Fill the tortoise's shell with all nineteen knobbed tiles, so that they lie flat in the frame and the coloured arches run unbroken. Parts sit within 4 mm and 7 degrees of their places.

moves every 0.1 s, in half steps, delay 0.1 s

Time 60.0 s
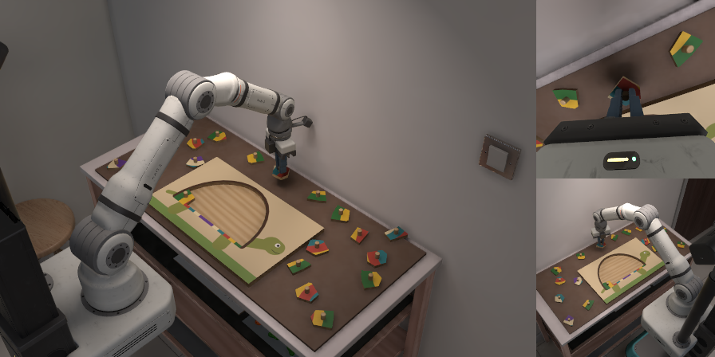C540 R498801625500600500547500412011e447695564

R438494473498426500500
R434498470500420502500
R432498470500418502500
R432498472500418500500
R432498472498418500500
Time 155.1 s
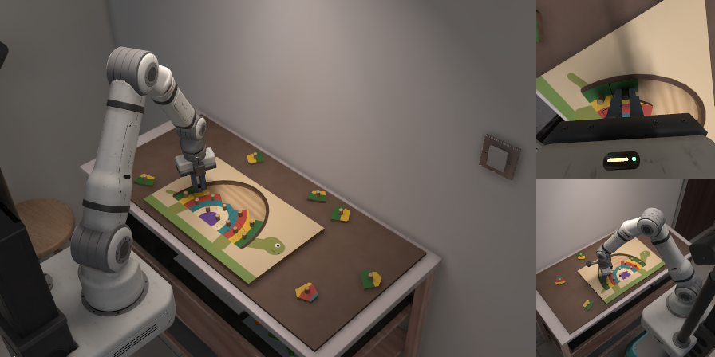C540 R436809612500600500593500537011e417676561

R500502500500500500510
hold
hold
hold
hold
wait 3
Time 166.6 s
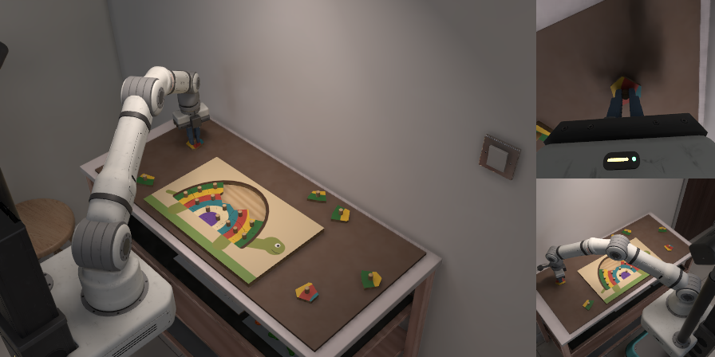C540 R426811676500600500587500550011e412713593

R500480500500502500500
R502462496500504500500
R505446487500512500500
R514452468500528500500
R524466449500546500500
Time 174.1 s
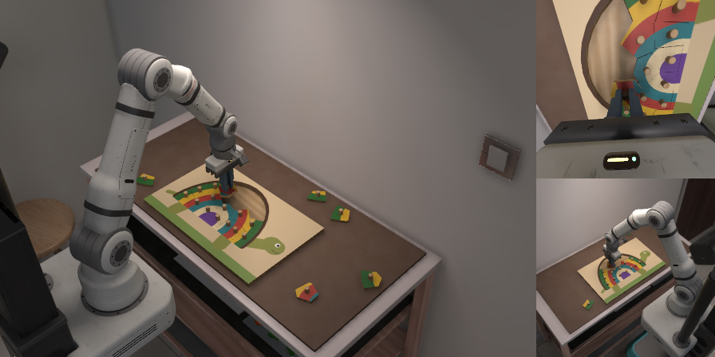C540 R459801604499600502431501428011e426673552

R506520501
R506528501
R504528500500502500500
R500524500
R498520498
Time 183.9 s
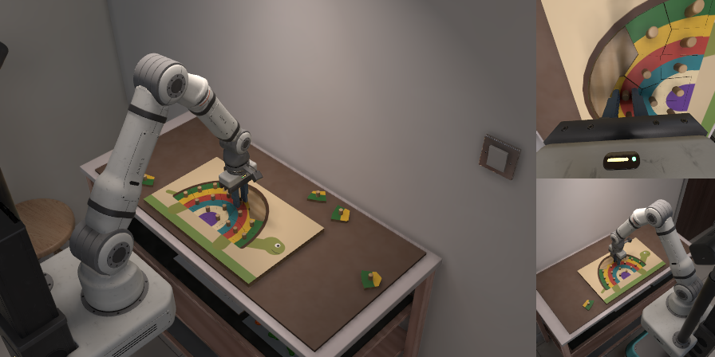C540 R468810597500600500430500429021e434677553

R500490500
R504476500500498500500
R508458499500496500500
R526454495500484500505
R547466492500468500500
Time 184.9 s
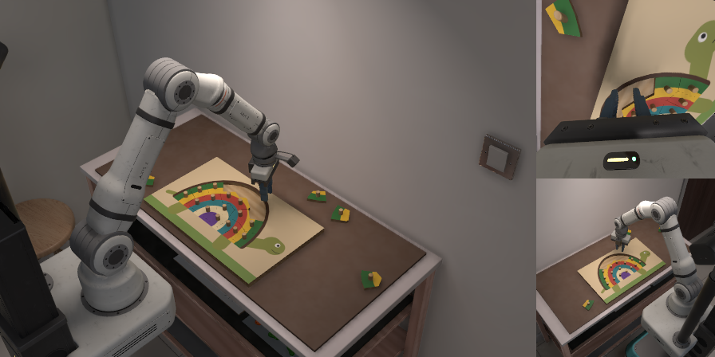C540 R490800593500600501474500404026e440677547

R613500483500424500500
R613500483500424500500
R613500483500424498500
R611500483500424498500
R611500483500424498500
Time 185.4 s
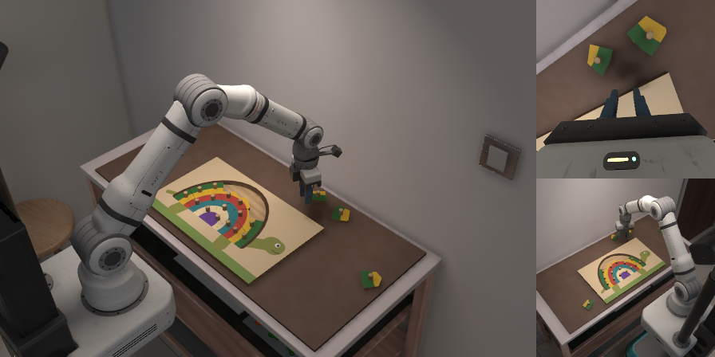C540 R519800589500600500538500408026e455687546

R603500484500430500500
R587502488500440500500
R563504491500456498500
R538506494500474498500
R516504498500488498500
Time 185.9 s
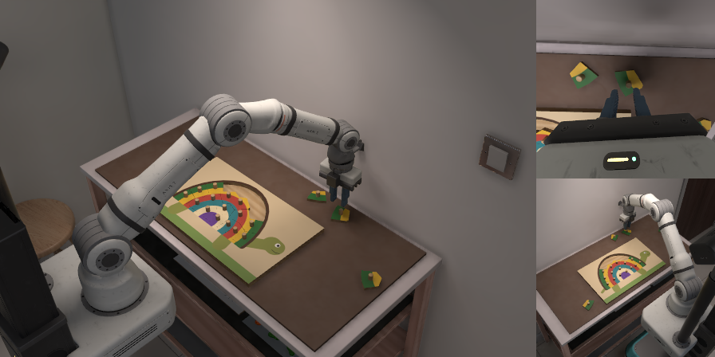C540 R541801586500600500579500438026e468700545

R504504500
hold
hold
hold
R500510500
R498522500
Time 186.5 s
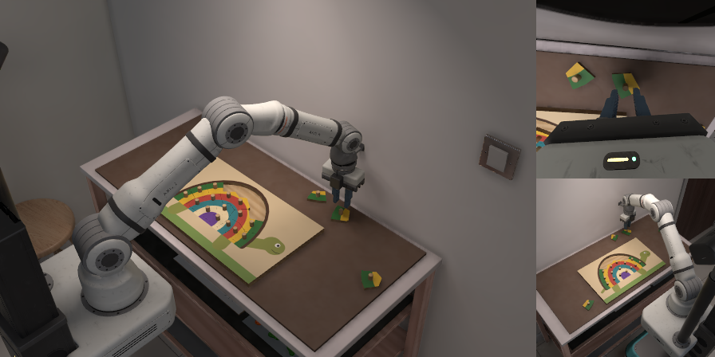C540 R542802586500600500580500440026e469702545

R498534500
R498538500
R500534500
R500524500500500500474
R500510500
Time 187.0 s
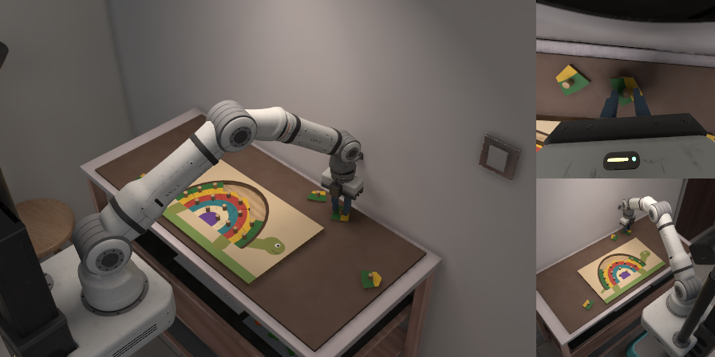C540 R542810586500600500580500440026e471705546

hold
hold
hold
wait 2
R500492500
R500482500
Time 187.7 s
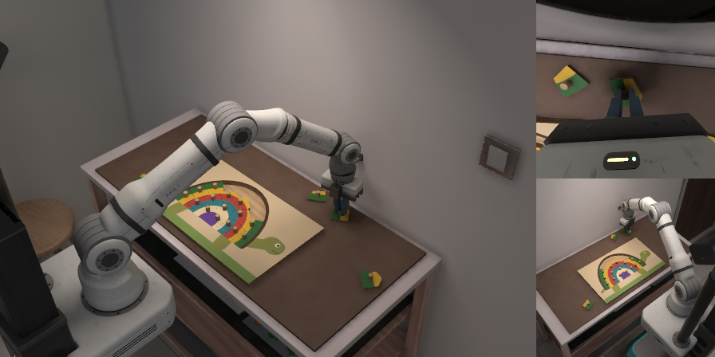C540 R541811586500600500580500440011e471706546

R498460500500504500500
R492446499500510500500
R480450500500528500500
R466468500500546500500
R452486500500564500500
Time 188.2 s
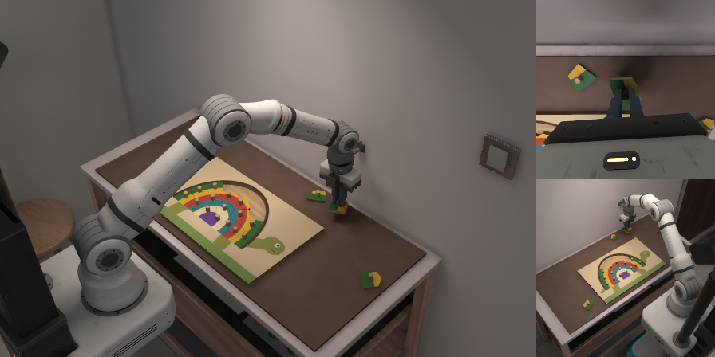C540 R539801586500600500572500430011e468700545

R443494499500576500500
R437498499500582500500
R438498501500584500500
R436498502502584500500
R437498499502586500500
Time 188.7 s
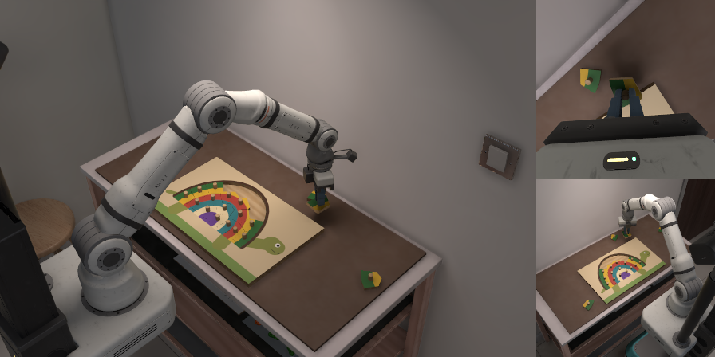C540 R524800586501600500513500401011e460691544

R437500499502586502500
R437500499500586502500
R437500499500584500500
R437498499500584500500
R438498501500584500500
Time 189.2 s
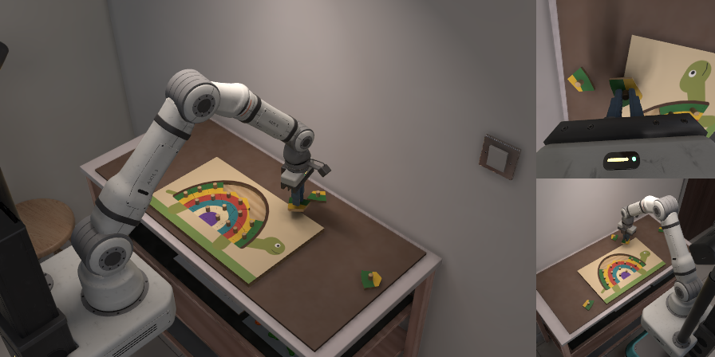C540 R510800586500600500449500414011e452683544

R438500501500586500500
R436500500500586500500
R437500499502586500500
R437498499502584500500
R439500499500582502500
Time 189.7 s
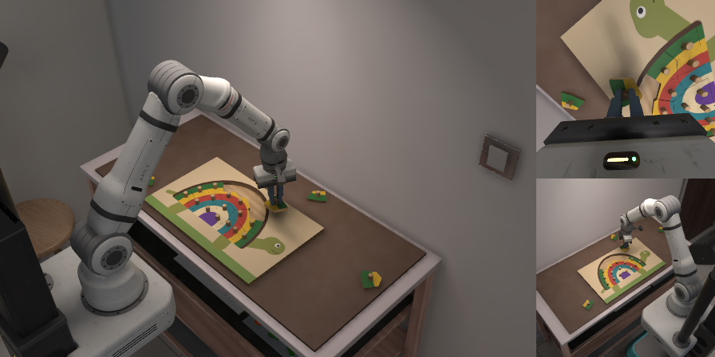C540 R493800586501600500402501478011e443677543

R446500500500574502500
R458502501500560500500
R472502501500540500500
R486504500500520500500
R496506498500508500500
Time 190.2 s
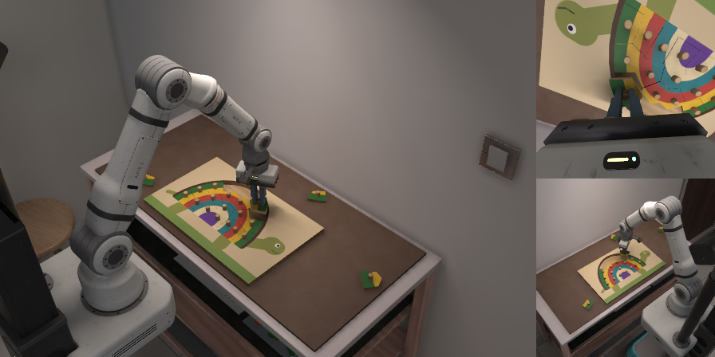C540 R482800586500600500404500529011e437673543

hold
hold
R500500500
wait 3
R496508500
R492520503
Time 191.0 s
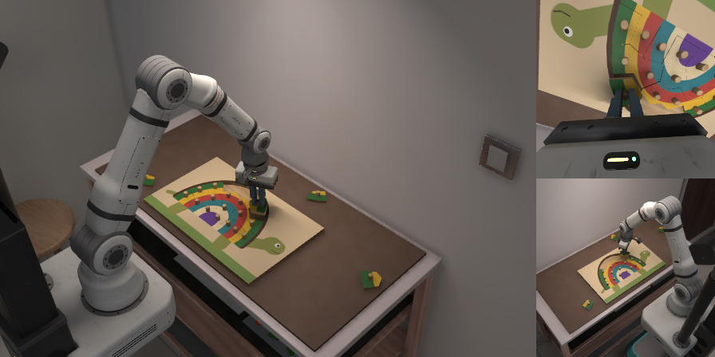C540 R482801586500600500405500530011e437673543

R492528503
R496530502
R500526500
R502522498
R502514498
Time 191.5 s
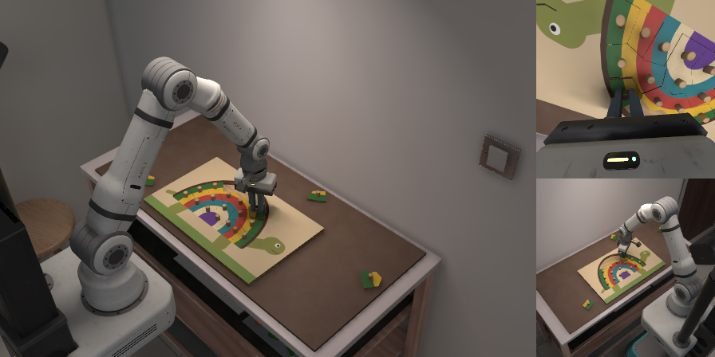C540 R481808586500600500405500530011e440676546

R500508498
R500504500
hold
hold
R500504500500500500510
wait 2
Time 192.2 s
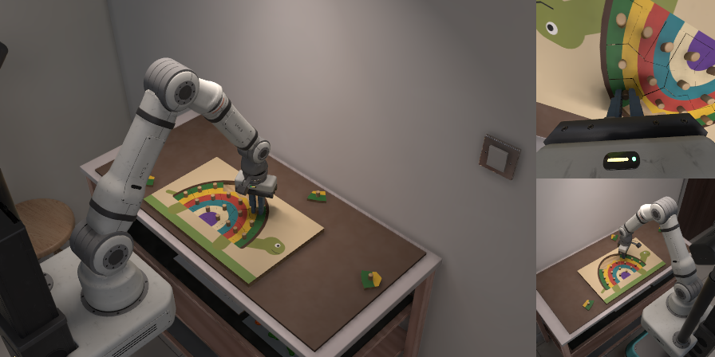C540 R481809586500600500405500530011e441677547

hold
hold
hold
R500494500
R500488500
R496476500
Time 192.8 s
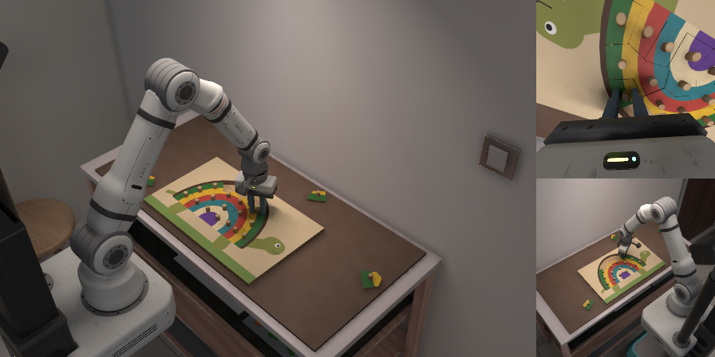C540 R481810586500600500405500530021e441677547

R490460503500496500500
R473454513500486500505
R448464524500472500500
R422482537500458500500
R401492550500446500500
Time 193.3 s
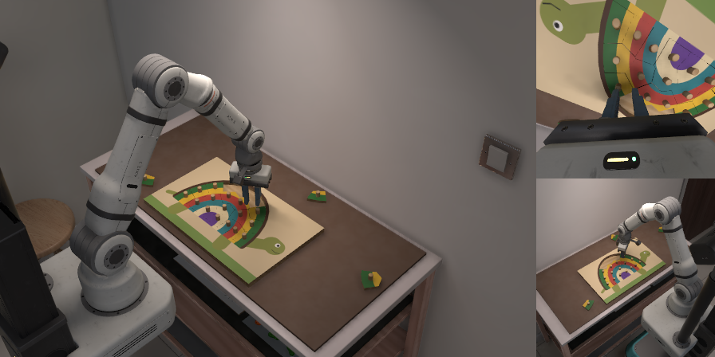C540 R476801588500600500402500521026e434672544

R388498556500440500500
R382500558500438500500
R382500556500438500500
R382500556500436502500
R382500558500436502500
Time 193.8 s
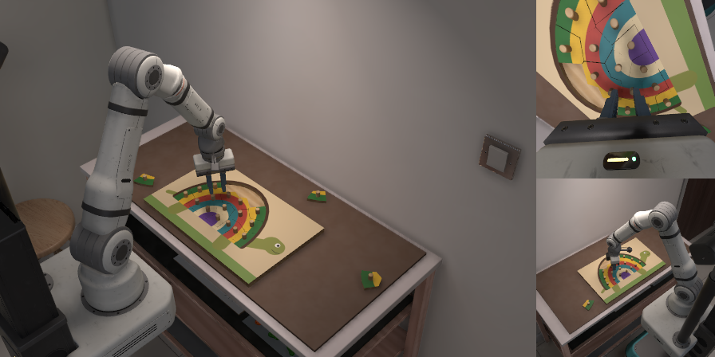C540 R449800602501600500404501471026e420670550

R380500558500436502500
R380500558500436500500
R380500558500436502500
R382500558500436502500
R384500558500438502500
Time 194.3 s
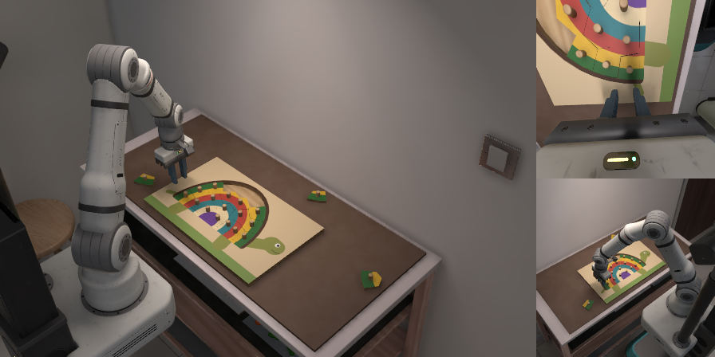C540 R419800616501600500434500425026e406671557

R391502553500442500500
R407502545500450502500
R432504534500464502500
R460504521500478502500
R483506510
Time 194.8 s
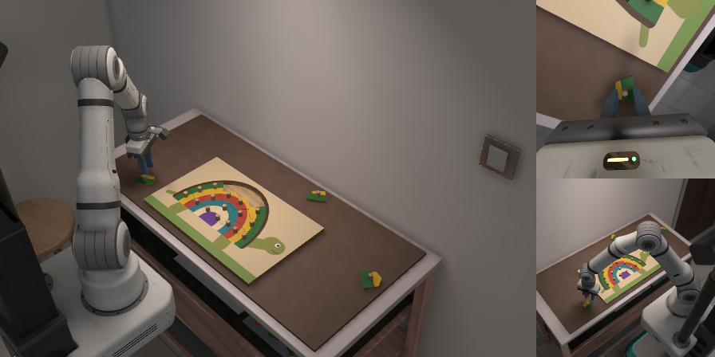C540 R394801628500600500474500403026e395675564

hold
R500502500
hold
hold
R502510500
R502522500
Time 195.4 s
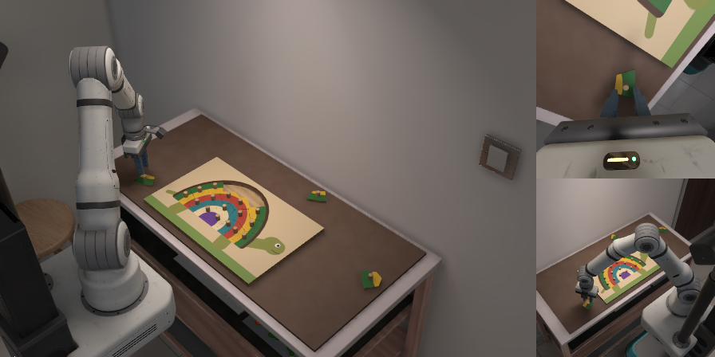C540 R392802629500600500478500402026e394676565

R502536500
R502540500
R502534498
R502524500500498500474
R500512500
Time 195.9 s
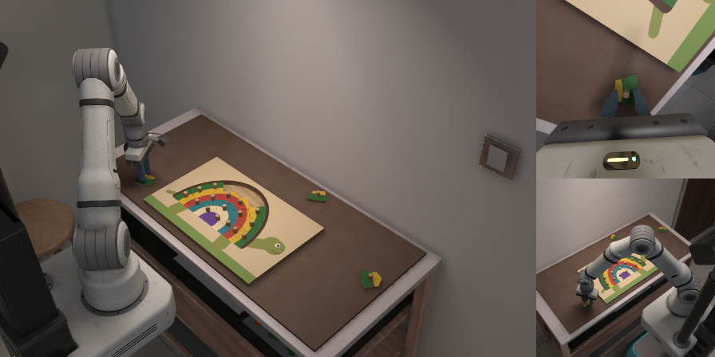C540 R392809629500600500478500402026e394680569

hold
hold
hold
hold
hold
R500492500
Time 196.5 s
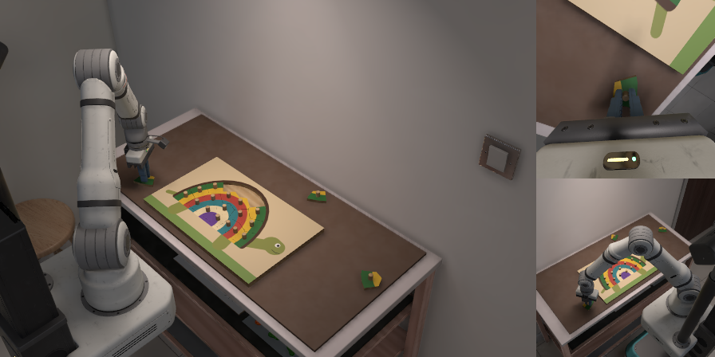C540 R392811629500600500479500402011e394681570

R502480500
R506460497500496500500
R515446494500490500500
R537452486500472500500
R562468479500454500500
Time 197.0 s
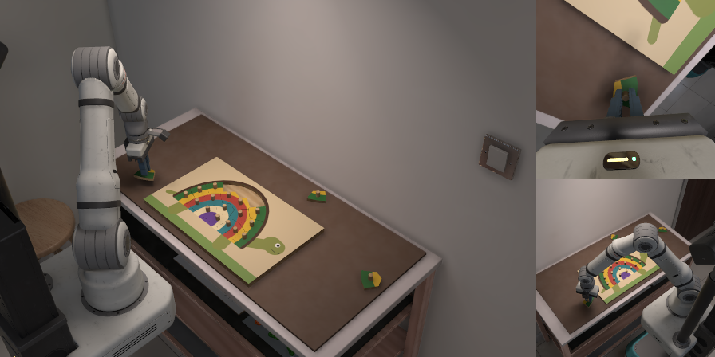C540 R394803628500600500484500401011e395677566

R589486469500434500500
R606496463500422498500
R616500460500414498500
R616500460498412498500
R616498460498412498500
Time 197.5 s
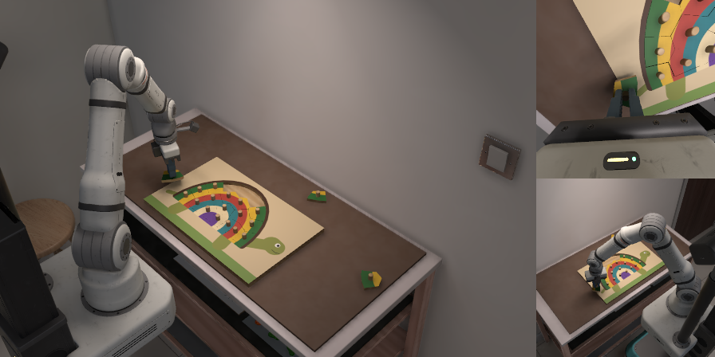C540 R415800621500600501537501407011e405673559

R616500458498412498500
R618500458500412500500
R618500460500410500500
R616500460500410498500
R616500460498412498500
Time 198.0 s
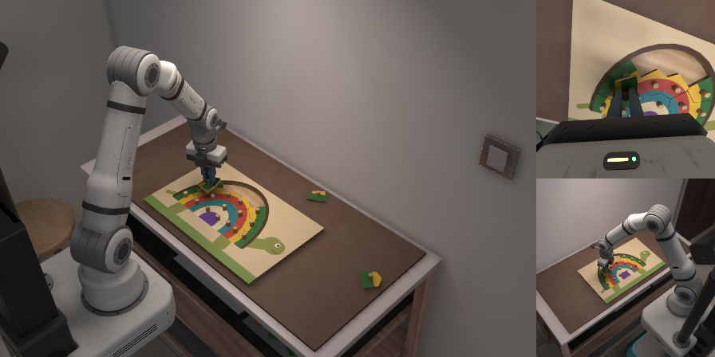C540 R448800610499600501594501466011e419672555

R616500460498412498500
R614500462500414498500
R598500464500424498500
R579500471500438498500
R552504482500458500500
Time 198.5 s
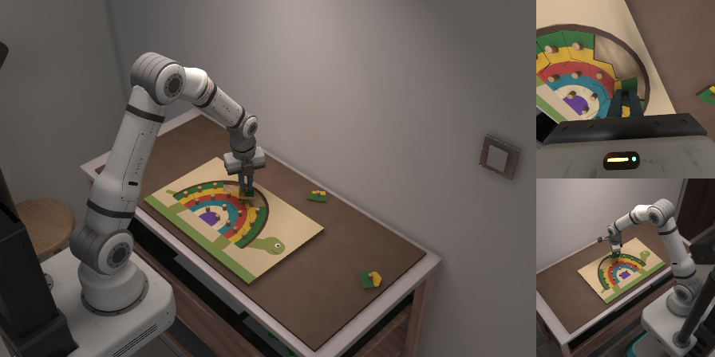C540 R475800601500600500594500535011e433675551

R527506493500478500500
R510504499
R502502500500498498500
hold
hold
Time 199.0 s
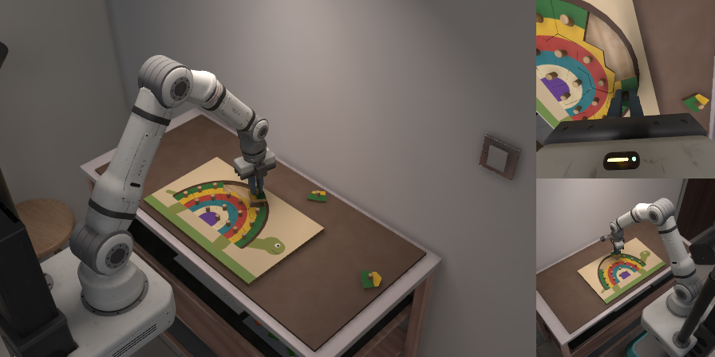C540 R480801599500600500587500549011e437677550

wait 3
R496510502
R493520505
R493528507
R496530504
R498526502
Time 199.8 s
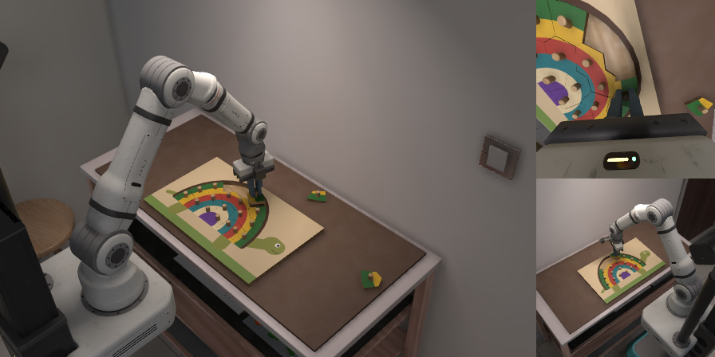C540 R479805600500600500588500548011e438678552

R500520500
R500514500
R500508500
R500504500
hold
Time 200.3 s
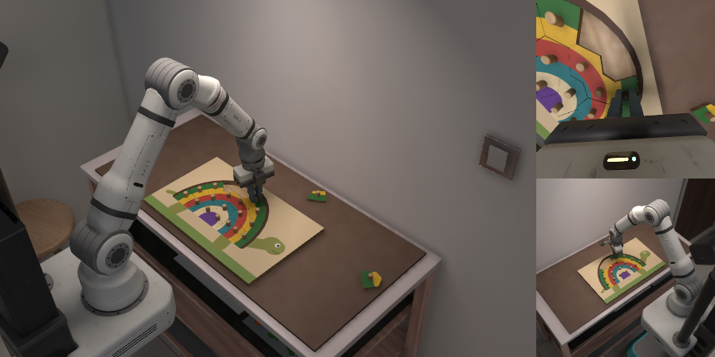C540 R479809600500600500587500548011e439681554

hold
R500502500500500500510
hold
hold
hold
hold
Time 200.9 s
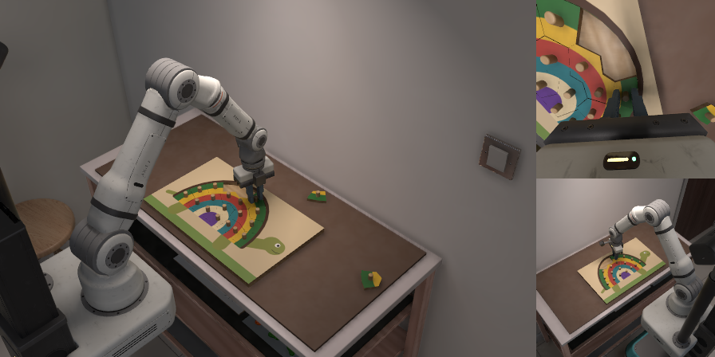C540 R479810600500600500587500549020e440681554

hold
R500496500
R500488500
R502474498
R507458493
R520454480500500500505
R540466461500502500500
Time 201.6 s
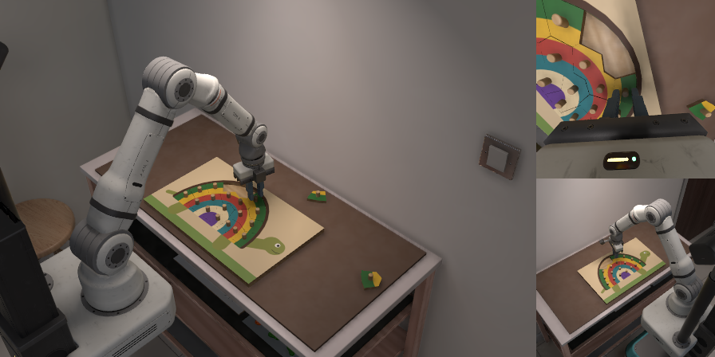C540 R480805600500600500587500549021e438679552

R559482439
R575492423498504500500
R584498414498506500500
R588500411500506500500
R590500409500504500500
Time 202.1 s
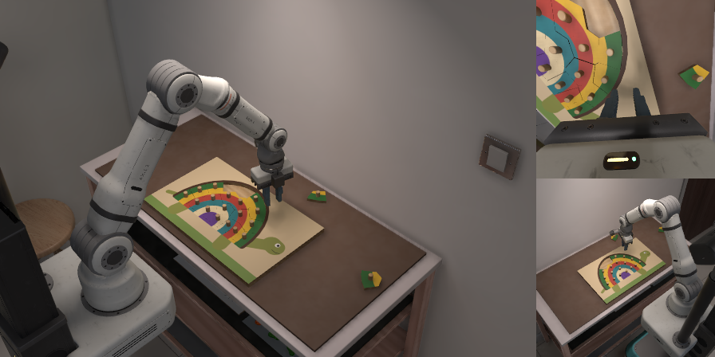C540 R495800585500600500589500546026e444677543

R590500409500504500500
R590500409500506500500
R590500409
R590500409498504498500
R588500409498504498500
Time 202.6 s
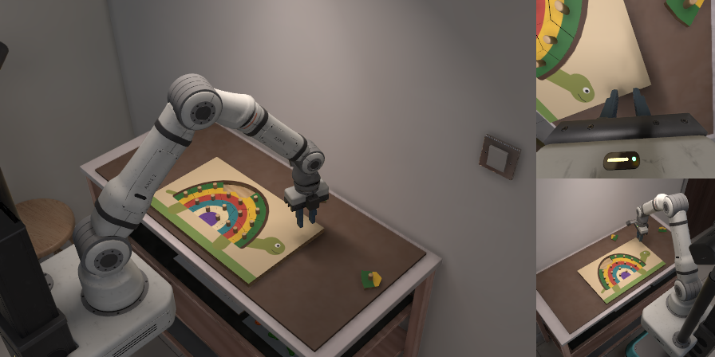C540 R517800562499600501591500543026e455680532

R588500411498506498500
R590500409500506500500
R590500411500506500500
R588500411
R581500418498504498500
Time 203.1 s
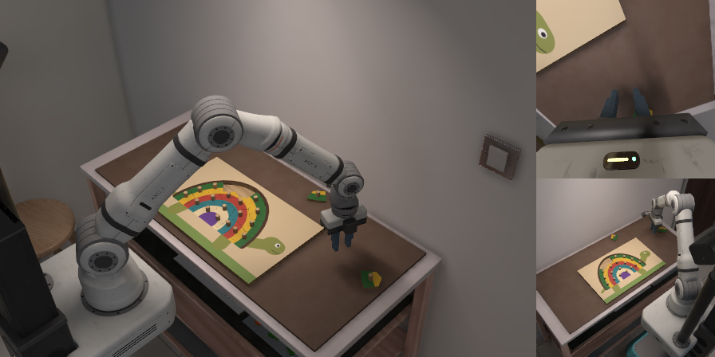C540 R540800540499600501592501539026e467688521

R568500428498504498500
R550502448
R529506468
R513506488
R504504496
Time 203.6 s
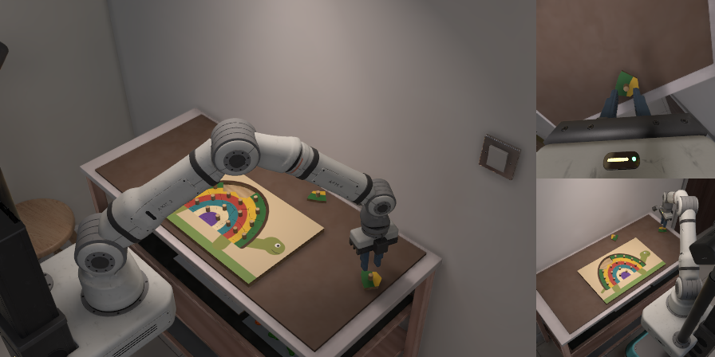C540 R555801524500600500593500536026e476696514

R502500500
R500500500
hold
hold
R498510500
R498522498
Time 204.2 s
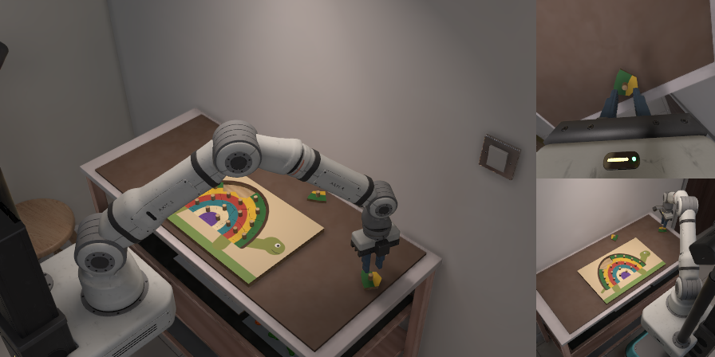C540 R556802524500600500593500536026e476697513

R498534498
R498538498
R498534500
R498524500502502500474
hold
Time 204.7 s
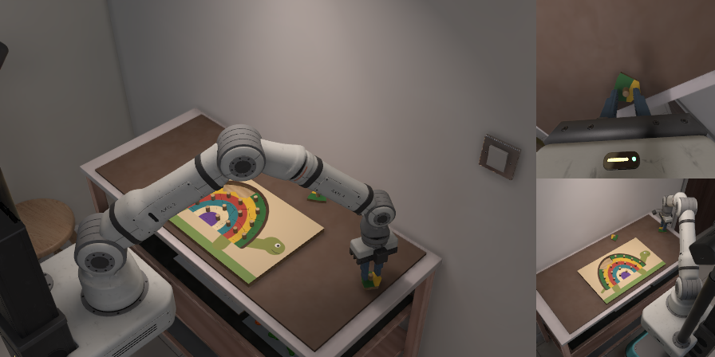C540 R555809523500600500593500536026e478700514

R500504500500500500500
R500500500
hold
hold
R500498500
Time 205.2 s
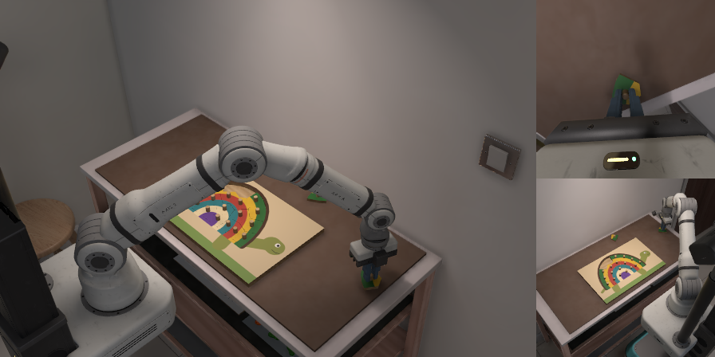C540 R555811523500600500593500536011e479701514

R500492500
R500480500
R495460505500504500500
R488446514500510500500
R468450534500524500500
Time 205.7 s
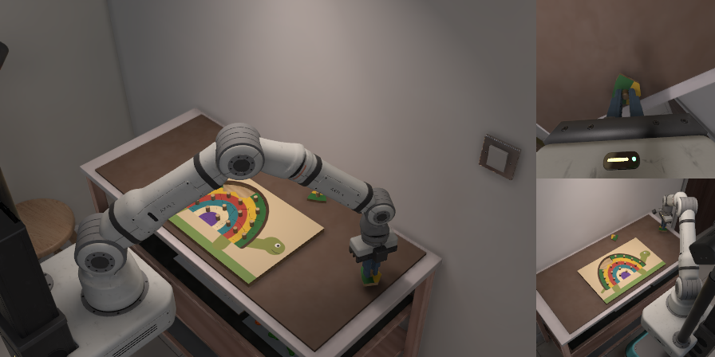C540 R555805524500600500594500534011e478699514

R446468555500540500500
R425486579500558500500
R410494593500568500500
R403498600502574500500
R401500602502576500500
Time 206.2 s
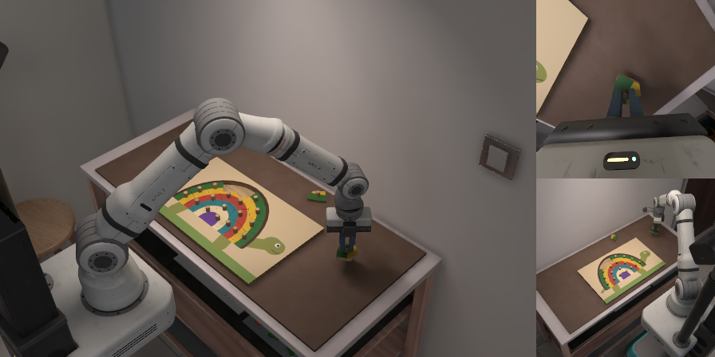C540 R538800541500600500600500492011e467687521

R401500602502576502500
R401500602500576502500
R401498602500576500500
R401498602502576500500
R402498604502578500500
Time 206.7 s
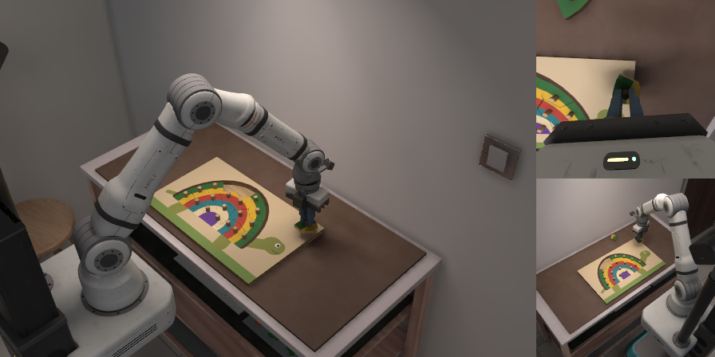C540 R513800567500600499574499432011e454679533

R401500602502578502500
R401500602502576502500
R401500602502576500500
R401500602502576500500
R405500600502574500500
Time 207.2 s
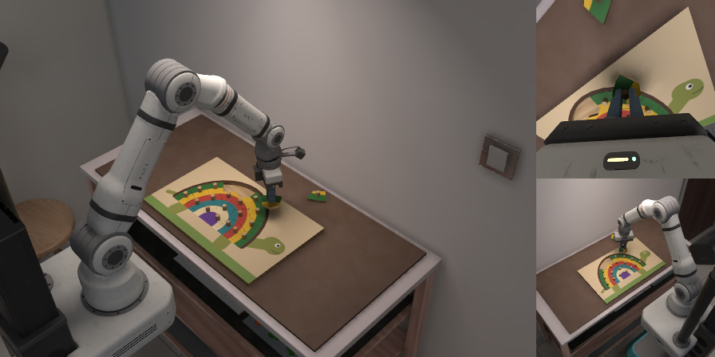C540 R488800592501600500516500401011e442676545

R416500588502566502500
R432500572502554502500
R457504545500536502500
R477506523500520500500
R493506509
